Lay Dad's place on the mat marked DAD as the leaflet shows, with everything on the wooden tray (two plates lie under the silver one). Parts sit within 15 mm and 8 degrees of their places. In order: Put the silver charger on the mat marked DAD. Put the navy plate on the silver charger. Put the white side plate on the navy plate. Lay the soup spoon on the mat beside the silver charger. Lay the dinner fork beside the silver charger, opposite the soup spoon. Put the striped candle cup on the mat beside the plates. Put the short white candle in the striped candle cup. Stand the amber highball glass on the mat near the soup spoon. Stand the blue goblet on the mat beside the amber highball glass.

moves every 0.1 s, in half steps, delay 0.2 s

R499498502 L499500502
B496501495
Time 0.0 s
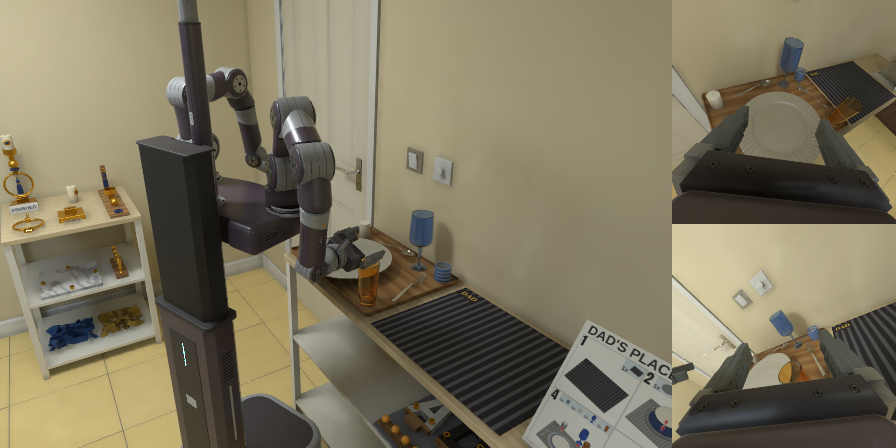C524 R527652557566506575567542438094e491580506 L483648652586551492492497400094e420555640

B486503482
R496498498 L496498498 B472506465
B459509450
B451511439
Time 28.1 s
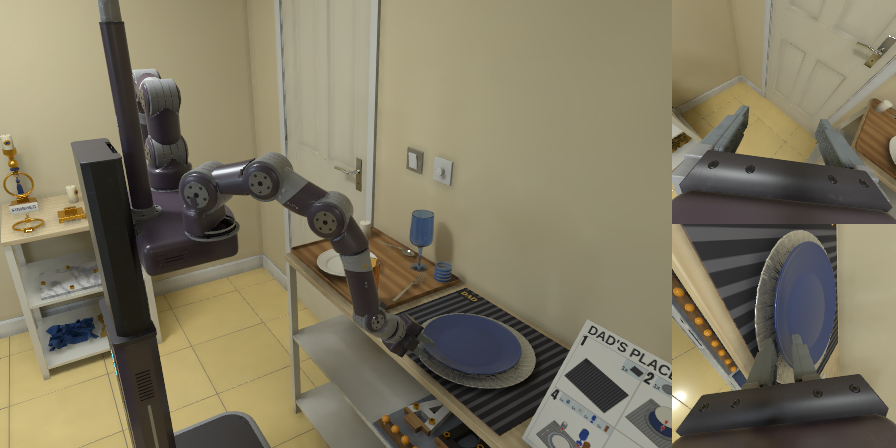C524 R560708512569564533558423528020e500605497 L369648690538551577591497458094e358554626

R390476557502486496500
R391480575502480498500
R400484588502474496500
R409490603504468496500
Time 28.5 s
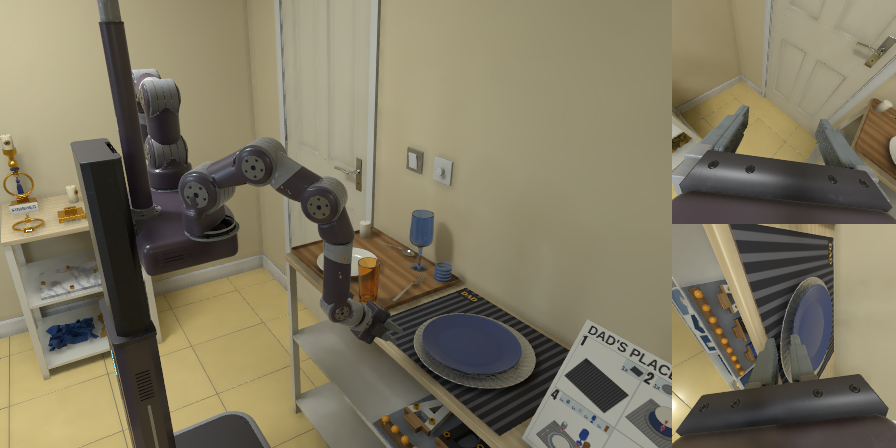C524 R538703523567562539554422532020e497597500 L368648690538551577591497458094e358554626

R419494613506464496500
R430498622506460496500
R438502626506458496500
R448508631506458496500
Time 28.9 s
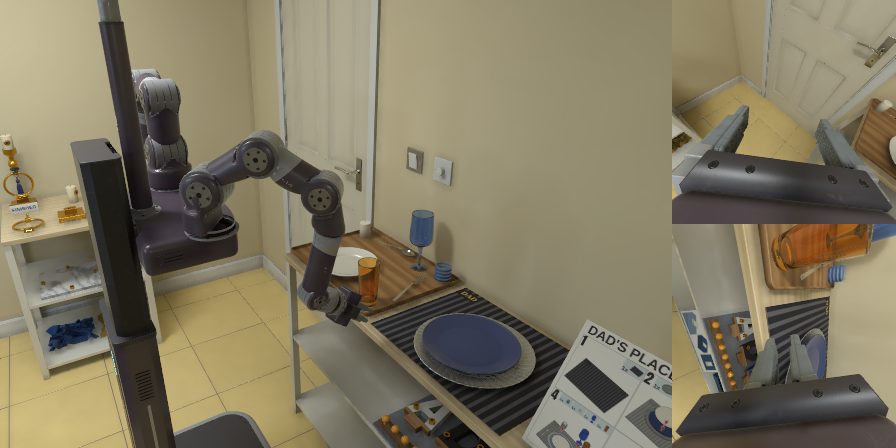C524 R521701546558559556542420542020e496598512 L368648690538551577591497458094e358554626

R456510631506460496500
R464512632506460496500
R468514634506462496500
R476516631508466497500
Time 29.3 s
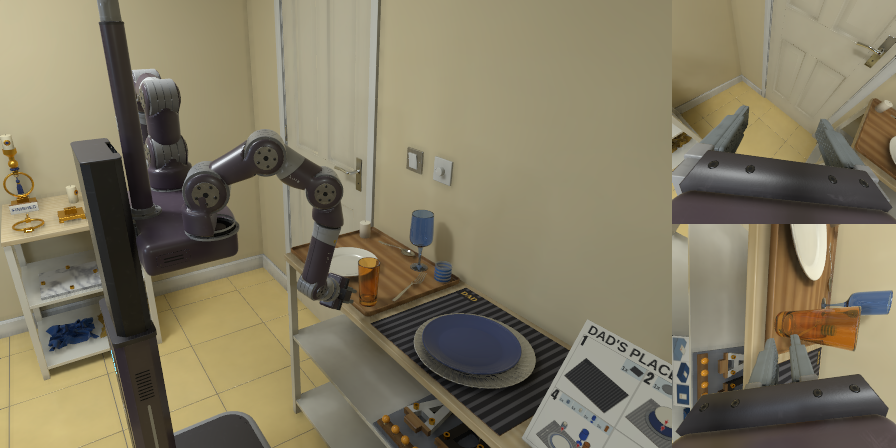C524 R512703573541556572527417549020e495602531 L368648690538551577591497458094e359554626

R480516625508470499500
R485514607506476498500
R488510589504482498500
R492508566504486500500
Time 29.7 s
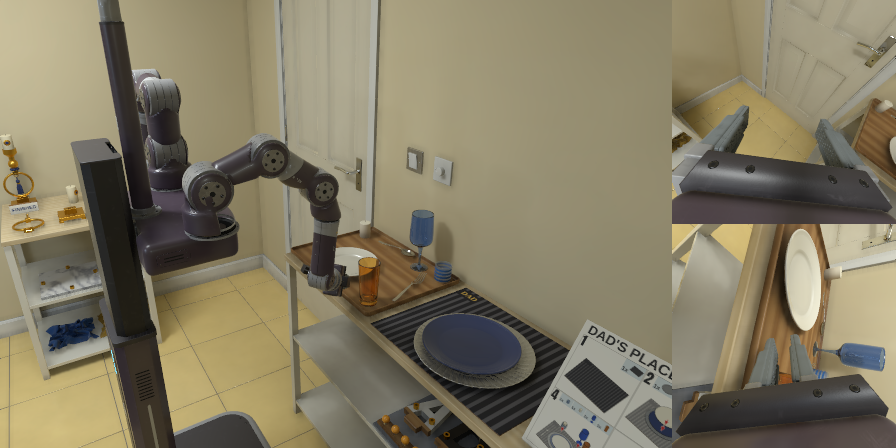C524 R508707598525552582515414549020e491608548 L368648690538551577591497458094e359554626

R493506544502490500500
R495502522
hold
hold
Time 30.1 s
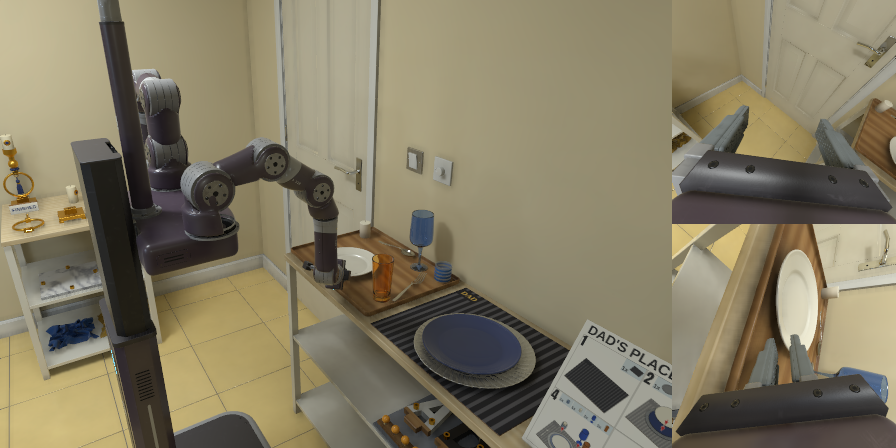C524 R507709609520550584511414549020e488611554 L368648690538551577591497458094e358554626

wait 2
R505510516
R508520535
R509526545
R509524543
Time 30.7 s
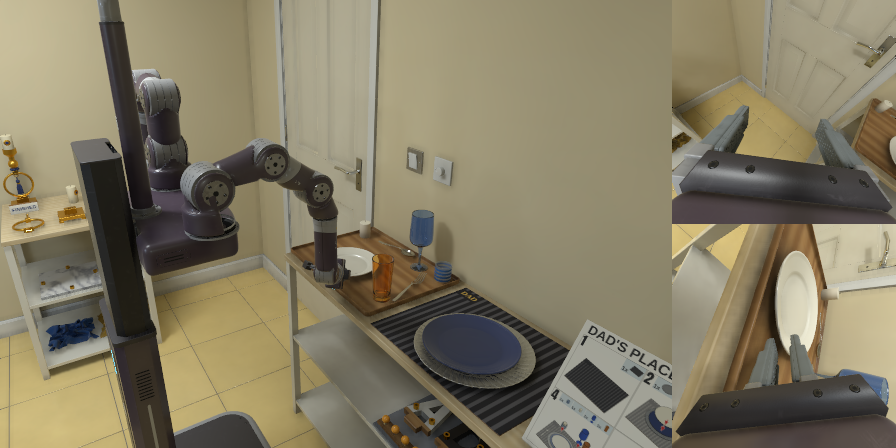C524 R508710612519550584511414549020e487614556 L368648690538551577591497458094e358554626

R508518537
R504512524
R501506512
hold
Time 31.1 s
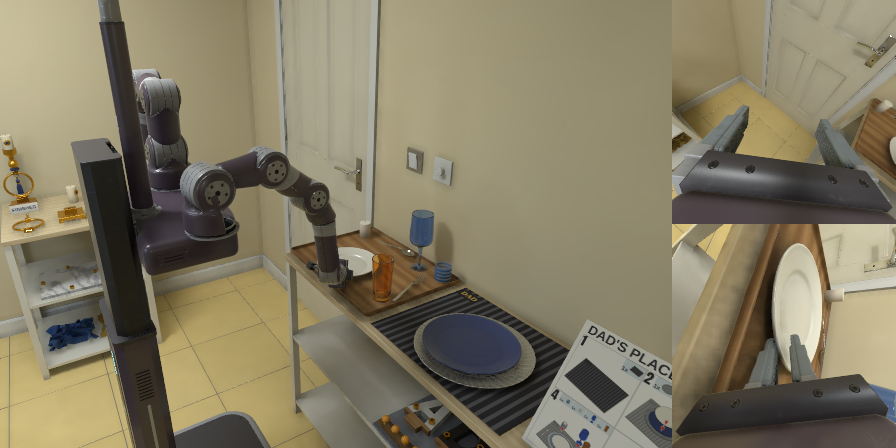C524 R510715620519550584511413549020e484620559 L368648690538551577591497458094e358554626

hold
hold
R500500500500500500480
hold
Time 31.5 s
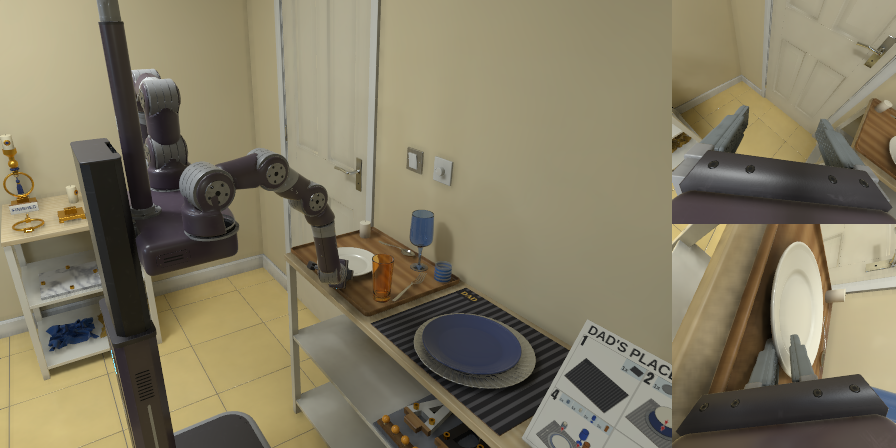C524 R510716621520550584511414549020e484620560 L368648690538551577591497458094e358554626

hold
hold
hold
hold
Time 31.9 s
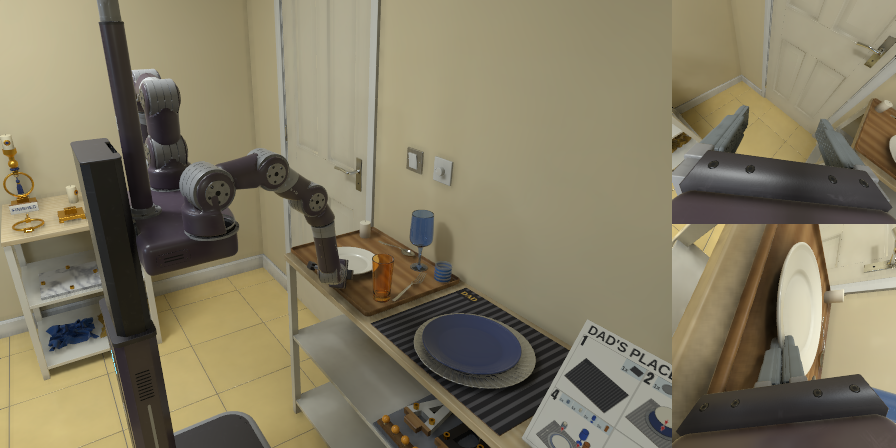C524 R510715621520549585510413548006e484621560 L368648690538551577591497458094e358554626

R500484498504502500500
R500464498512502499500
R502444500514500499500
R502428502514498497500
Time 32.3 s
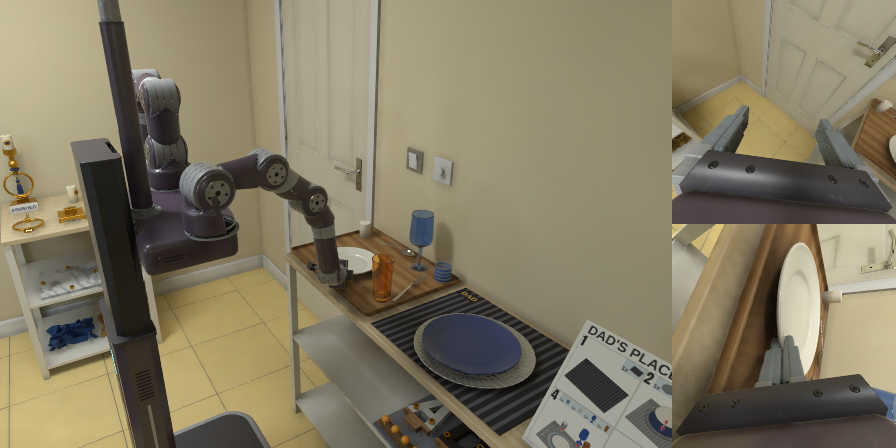C524 R509714621520547586510412546005e484619559 L368648690538551577591497458094e358554626

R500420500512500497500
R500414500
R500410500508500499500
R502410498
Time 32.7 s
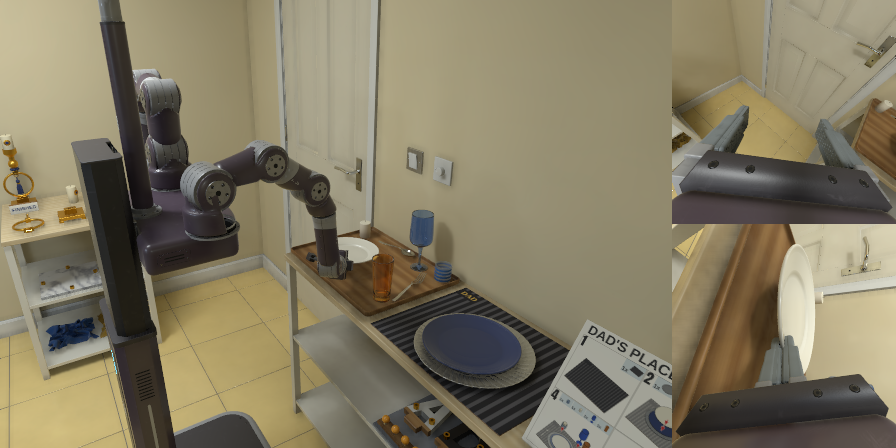C524 R510700621521541589509409540005e486607559 L369648690538551577591497458094e358554626

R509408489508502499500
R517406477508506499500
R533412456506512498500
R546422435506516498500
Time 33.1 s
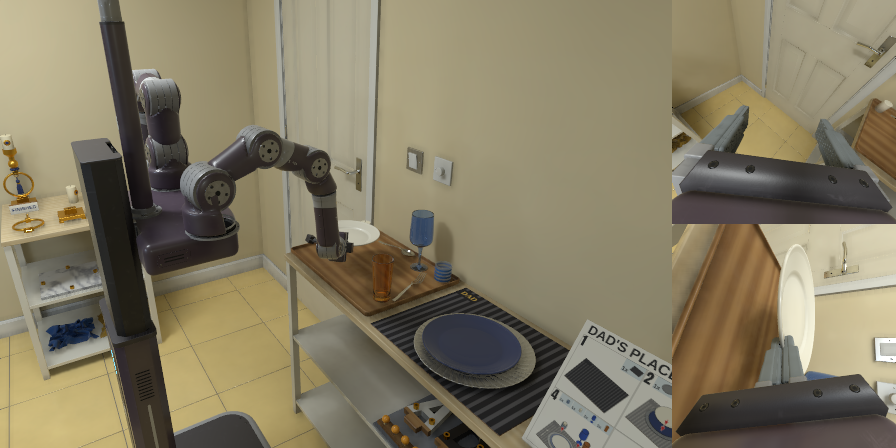C524 R511683619522540589510408539005e486590557 L368648690538551577591497458094e358554626

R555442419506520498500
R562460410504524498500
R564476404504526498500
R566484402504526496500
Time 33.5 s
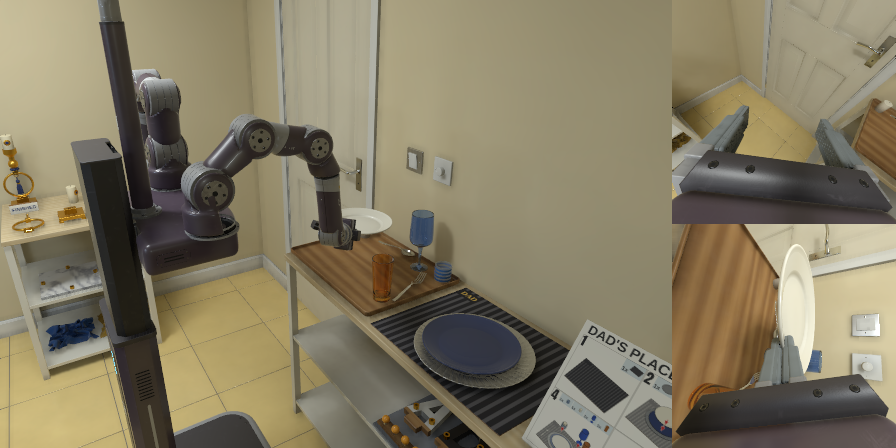C524 R520669605533539586514408536005e489578546 L368648690538551577591497458094e358554626

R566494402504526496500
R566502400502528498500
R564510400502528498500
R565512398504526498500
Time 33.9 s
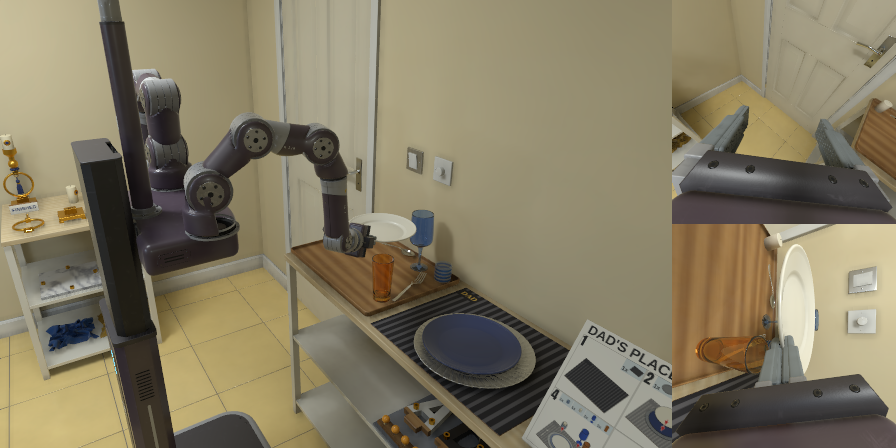C524 R534668585549539578520408533005e494578534 L369648690538551577591497458094e358554626

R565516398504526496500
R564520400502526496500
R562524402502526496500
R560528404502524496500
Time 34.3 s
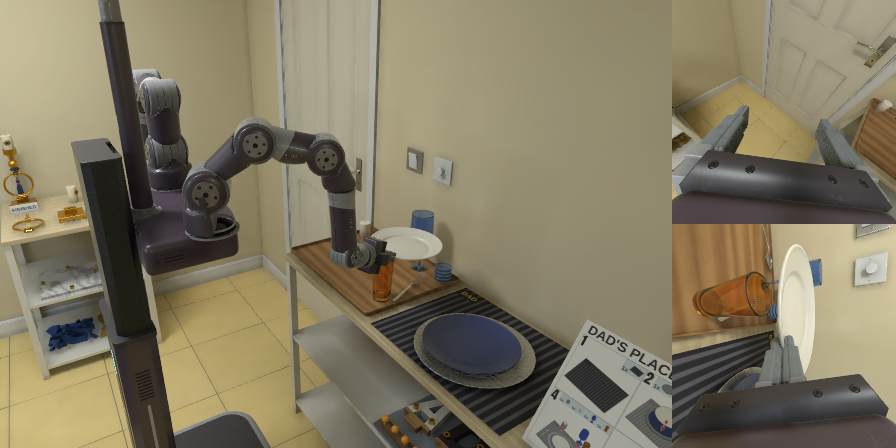C524 R547672565563539568526408529005e498583522 L369648690538551577591497458094e358554626

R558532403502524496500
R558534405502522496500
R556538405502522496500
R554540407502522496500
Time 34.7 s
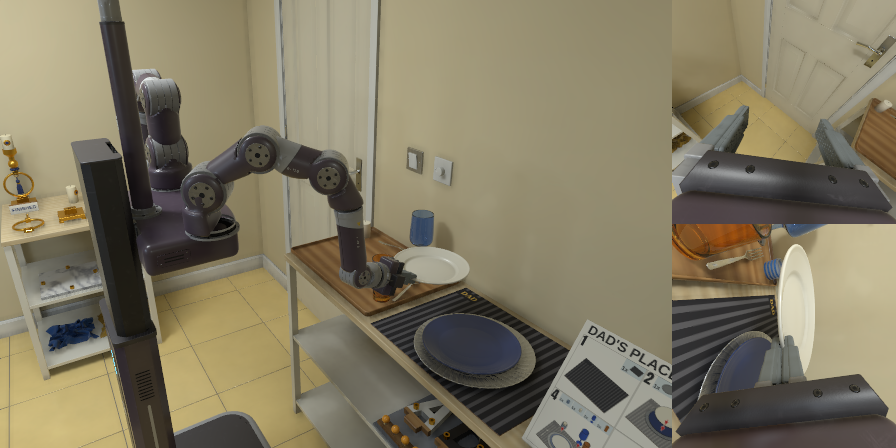C524 R560680545573539556531408524005e500591511 L369648690538551577591497458094e358554626

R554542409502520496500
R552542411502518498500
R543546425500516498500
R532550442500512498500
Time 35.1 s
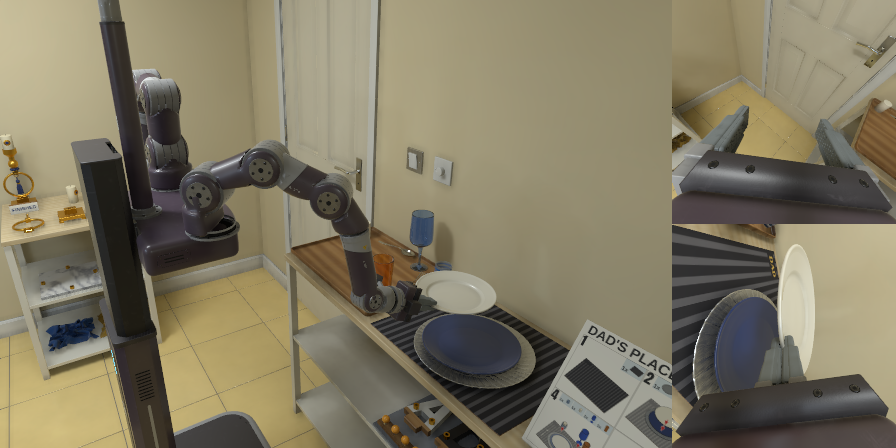C524 R572690526580539545534408519005e501604502 L369648690538551577591497458094e358554626

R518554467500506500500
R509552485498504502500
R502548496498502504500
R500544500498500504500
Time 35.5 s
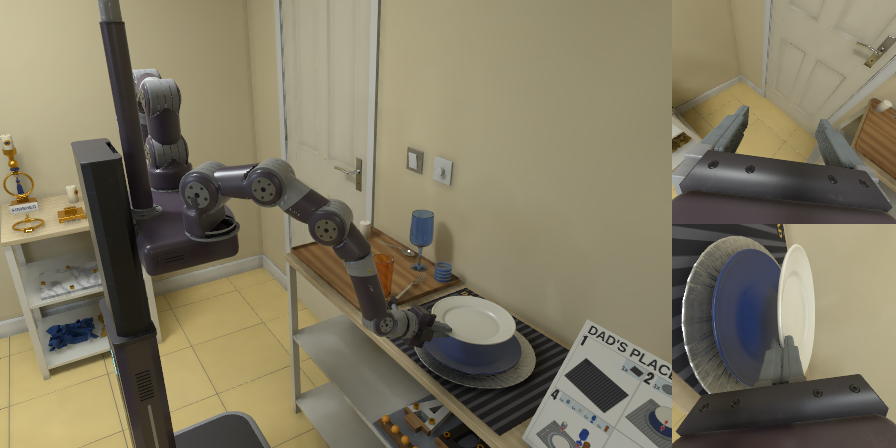C524 R578702516582542539538409518005e500617500 L369648690538551577591497458094e358554626

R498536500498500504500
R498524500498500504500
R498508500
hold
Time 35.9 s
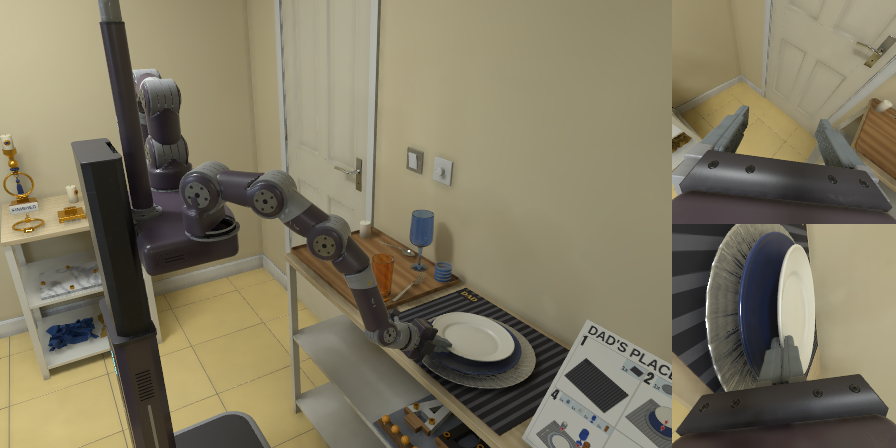C524 R578712516580547537543412520005e499624501 L369648690538551577591497458094e358554626

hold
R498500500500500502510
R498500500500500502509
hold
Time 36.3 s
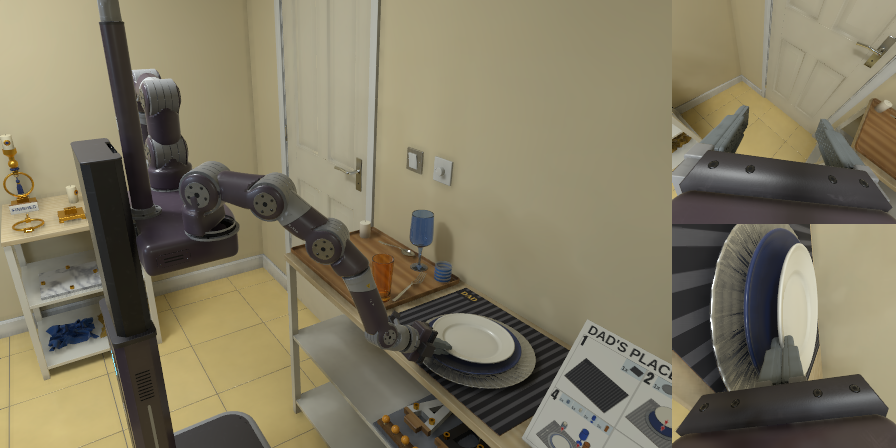C524 R578713516580547537542412520005e499625501 L369648690538551577591497458094e358554626

hold
hold
hold
R500496500495500512500
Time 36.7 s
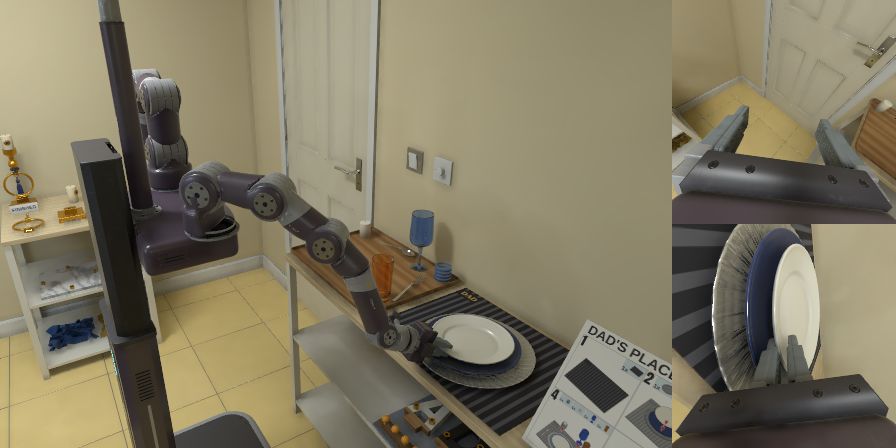C524 R578713516580548537543412520014e499624501 L369648690538551577591497458094e358554626

R498496500491500521500
R492492498489500523500
R484492495489500521500
R477488491493500514500
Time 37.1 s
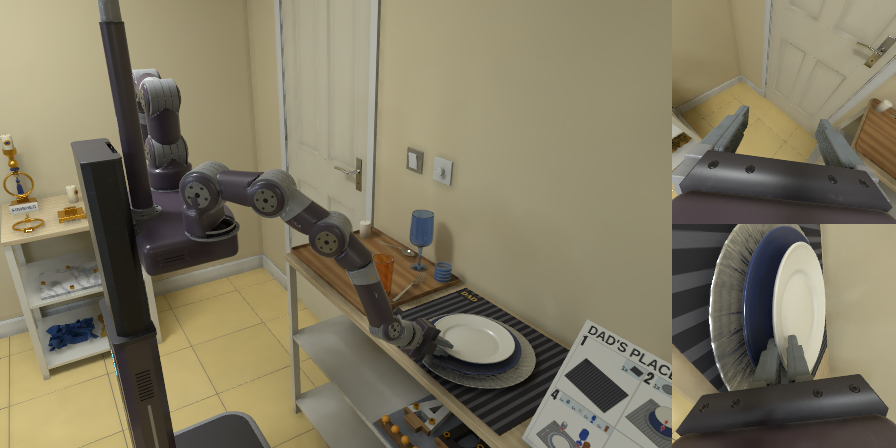C524 R578713516574559534553419525014e502618502 L369648690538551577591497458094e358554626

R469484486498500506500
R463474490500500504500
R466462502496500504508
R481454521483510509500
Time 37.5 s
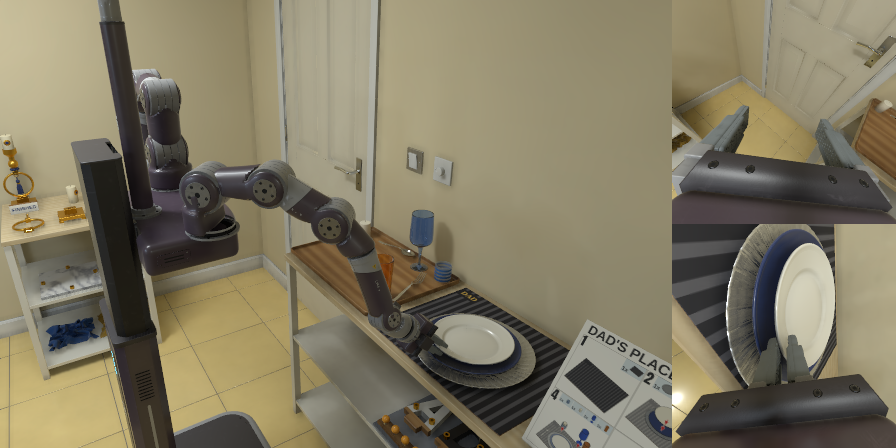C524 R572709514569565532559424527014e502609500 L369648690538551577591497458094e358554626

R493446544471518514500
R496432566467518518500
R493420582469510522500
R490412596480498525500
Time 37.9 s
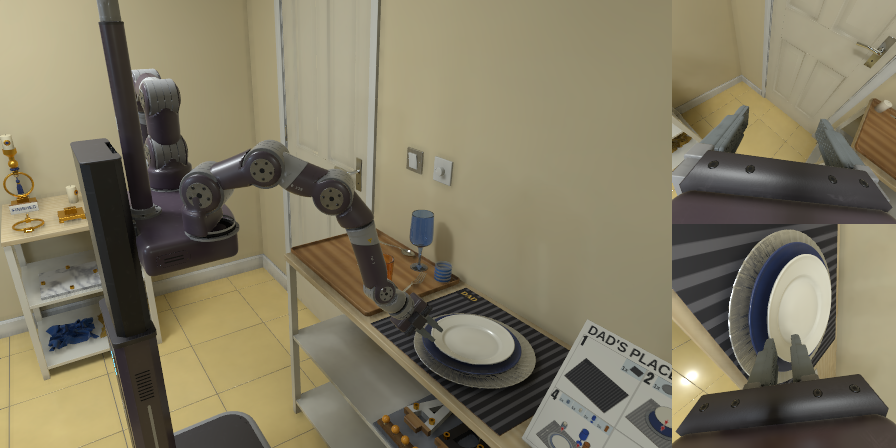C524 R570698521566574513567434533022e502592514 L369648690538551577591497458094e358554626

R492410602492486526500
R492410600497482524500
R494412594497482524500e477440545
R493422586497486520500e480456539
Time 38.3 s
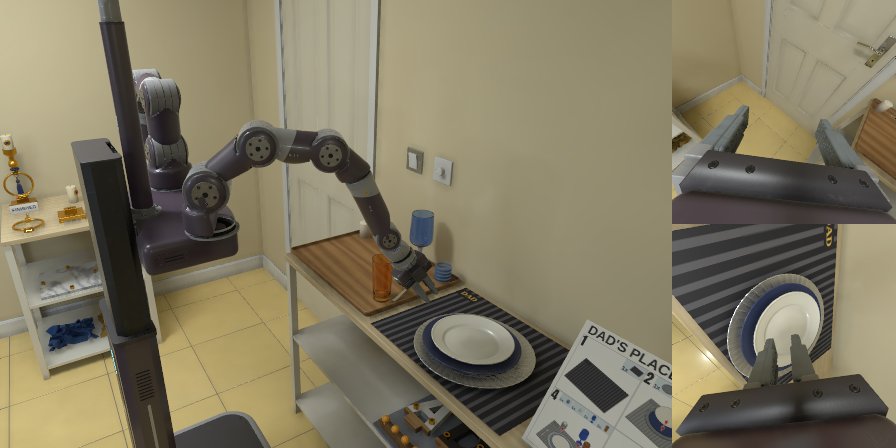C524 R568680541552585509575450544022e498574528 L368648690538551577591497458094e359554626

R493434576497488518500e484468533
R497450554497490514500
R498464536499492510500
R499482518
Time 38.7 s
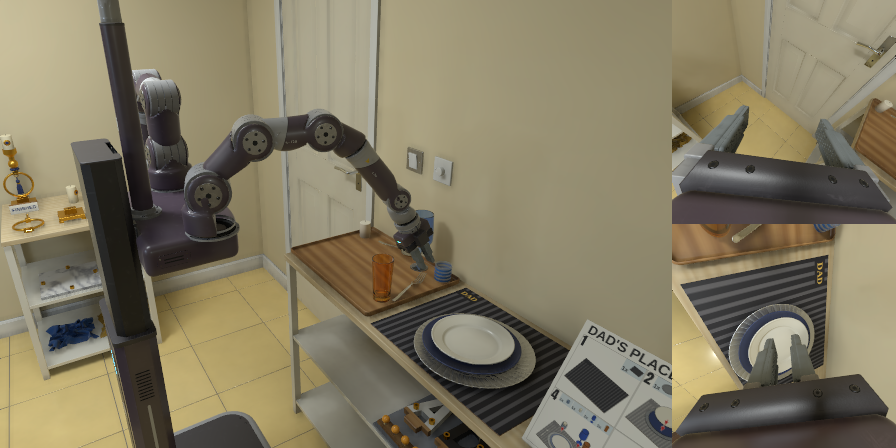C524 R567666556540591511576461552022e495567534 L368648690538551577591497458094e359554626

hold
hold
hold
hold
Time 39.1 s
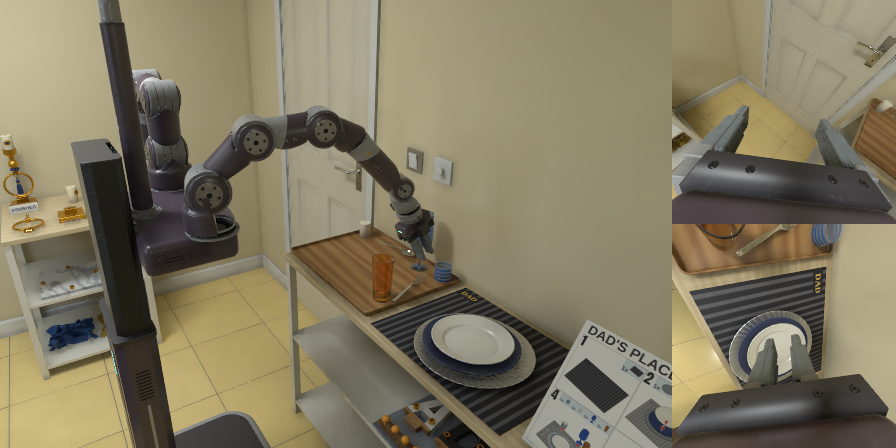C524 R567664558537592512576462553022e495566535 L369648690538551577591497458094e359554626

B502504500
B506512500
B511521500
B516530500
B520538499
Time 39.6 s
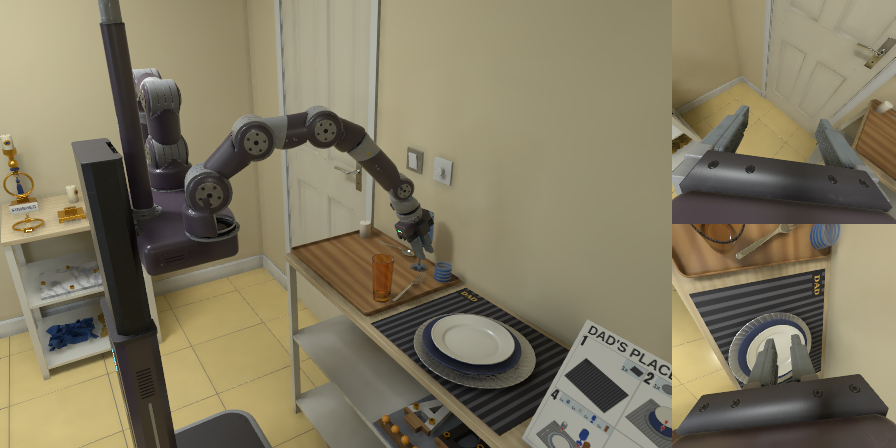C524 R567664562537592512576462553022e494566540 L368647693538551578591497458094e358554631

B524545499
B527550500
B529555500
B530559499
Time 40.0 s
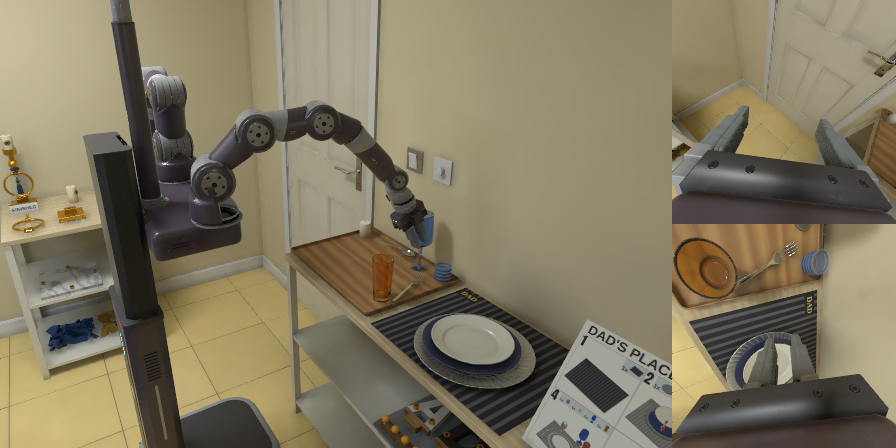C524 R565664583538592512576462553022e493566561 L367648715538551577591497458094e357554652

B532562499
R496496502 B533562500
B533562500
B533562500
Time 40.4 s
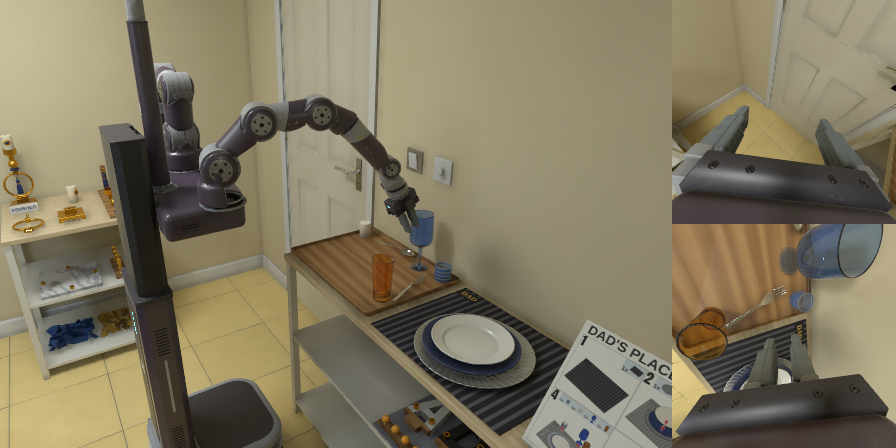C524 R563664612538592511576462553022e490566589 L365648744538551577590497457094e355554680

B531559499
B529555499
B526549500
B523543500
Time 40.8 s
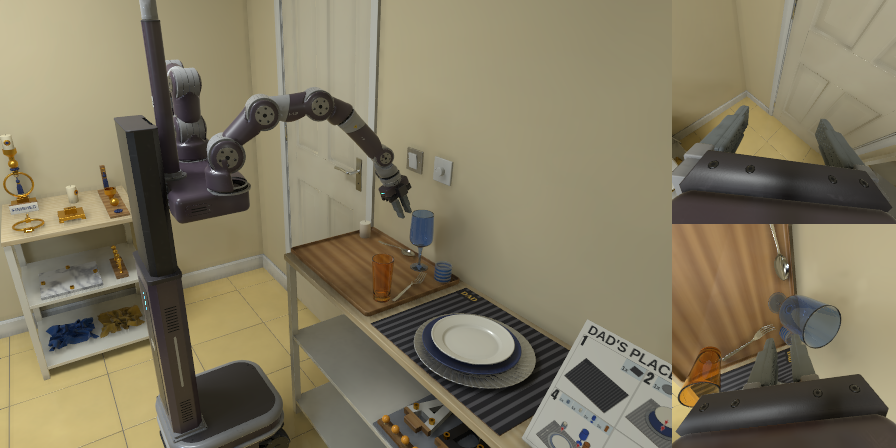C524 R561664640538592511576462553022e488566617 L363648773538551577590497457094e353554708

B519536500
B515529500
B510520500
B506511500
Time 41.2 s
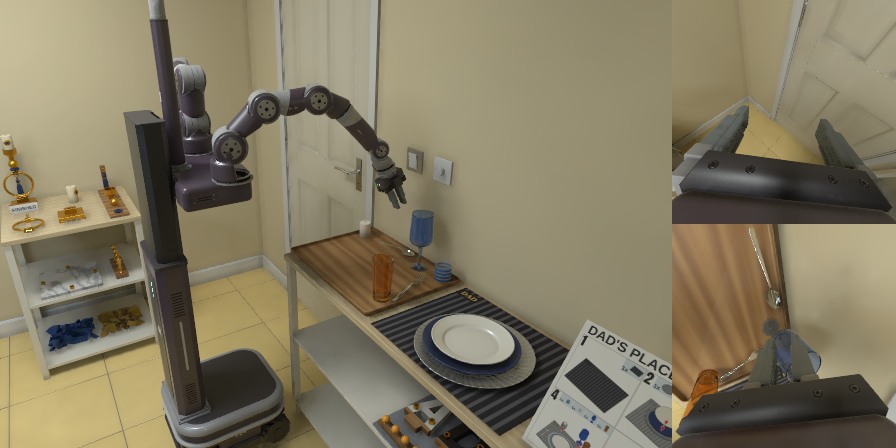C524 R559664658538592511576462553022e487566635 L361648791538551577590497457094e351554726

hold
hold
hold
hold
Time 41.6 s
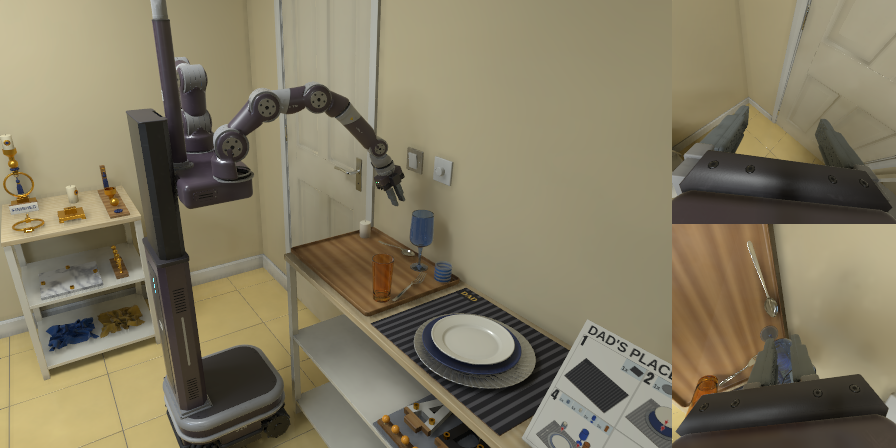C524 R559664661538592511576462553022e487566638 L361648793538551577590497457094e351554729

hold
hold
R498504500e500506500 L498504500e500506500
R498516496e500518500 L498516496e500518500
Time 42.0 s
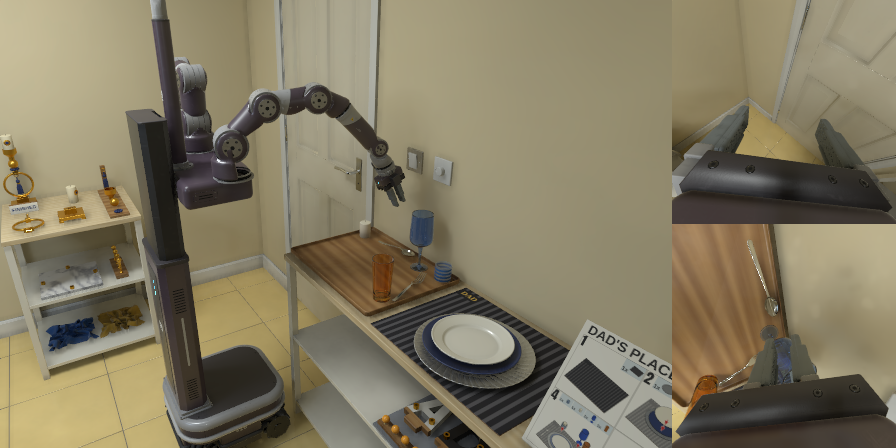C524 R559664661538592511576462553022e487566638 L361648794538551577590497457094e351554730

R498530496e500532500 L498530496e500532500
R498540498e500542500 L498540498e500542500
R498550500e502550500 L498550500e498550504
R498554500e502552500 L498554500e498554504
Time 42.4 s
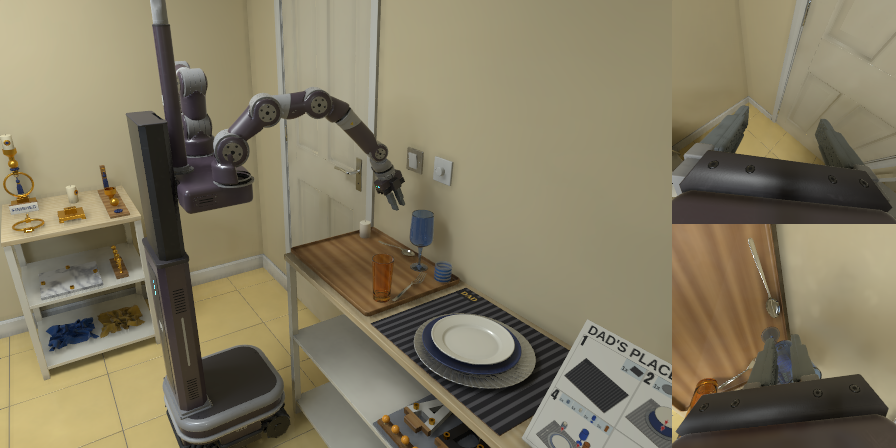C524 R559670661538592511576462553022e487572638 L361654793538551577590497457094e351561730

R500550498e502550500 L498550500e500550502
R498546498e502548500 L498546498e500548500
R498544498e500546500 L498544496e500546500
R498540498e500544500 L498542498e500544498
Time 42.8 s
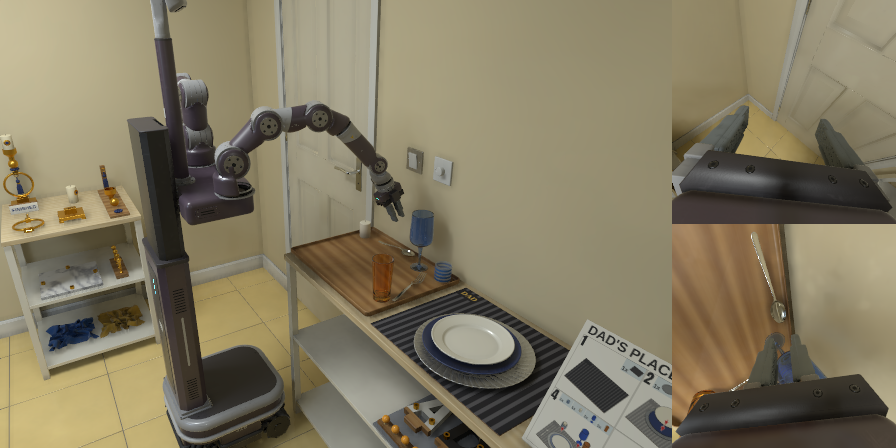C524 R559682661538592511576462553022e487583638 L361665794538551577590497457094e351572730

R498542498e500544500 L498542498e502544500
R498542498e500544500 L500542498e500544500
R498542498e500544500 L500542498e500542500
R500540498e500542500 L498540500e500542500
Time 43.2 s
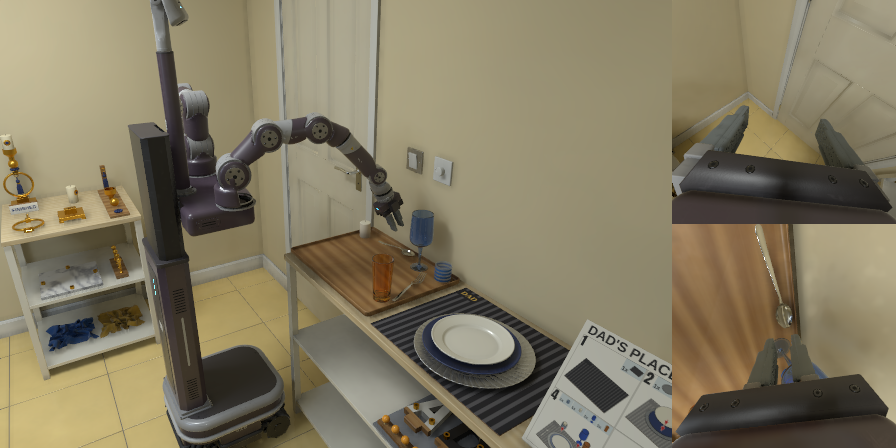C524 R559691661538592511576462553022e487592638 L361675793538551577590497457094e351581730

R498538498e500542500 L498538500e500540498
R498534500e498538500 L498534498e502536496
R498524500e496530500 L498524498e504528494
R498512498 L498512498
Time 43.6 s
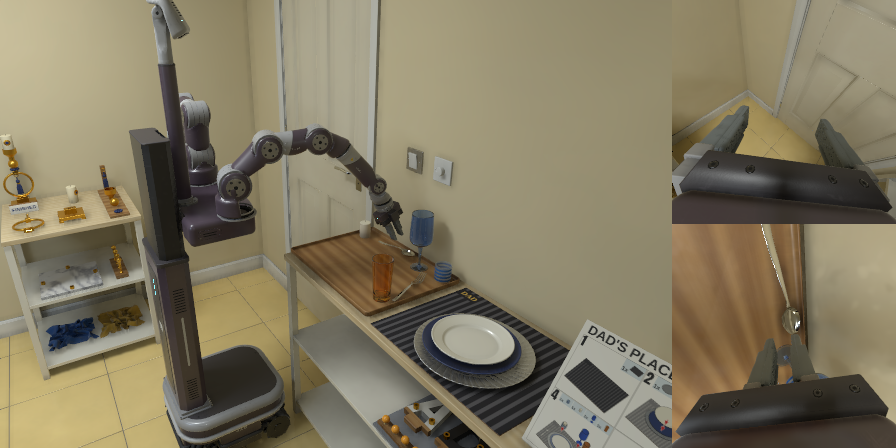C524 R559699661538592511576462553022e487601638 L361683794538551577590497457094e351590730

hold
R500498498
hold
hold
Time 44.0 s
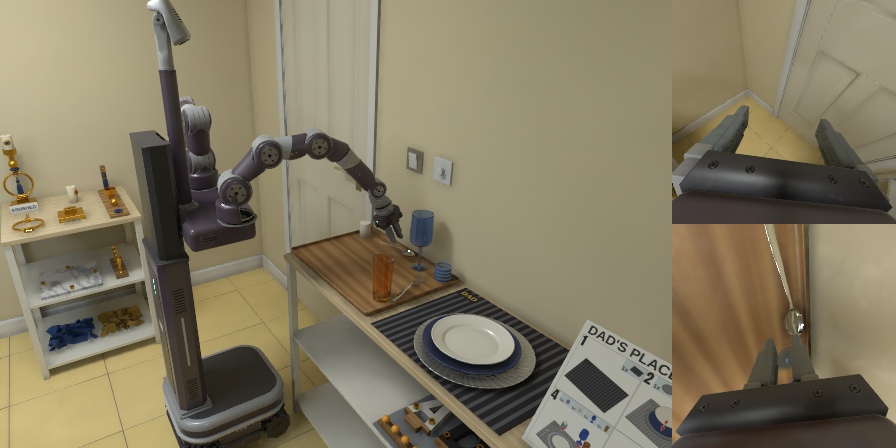C524 R559701661538592511576462553022e487603638 L361685793538551577590497457094e351591730

R499502520494498504500
R497506544485496509500
R498510564479494511500
R500510572475492511500
